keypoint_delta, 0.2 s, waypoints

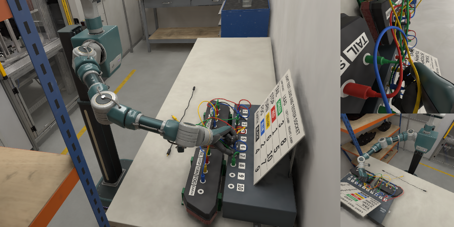R 180 678 738, 73 62 -29, 42 -7 91, 0, tips 16 36 106, 18 58 108, 6 45 62, -10 43 56, -22 42 50. Base. Camera 788, -5 55 83, 100 10 0

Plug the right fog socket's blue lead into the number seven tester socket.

R500487501498501496501500504t504518489i504483489m500500501r500500500l500500500 B500500500
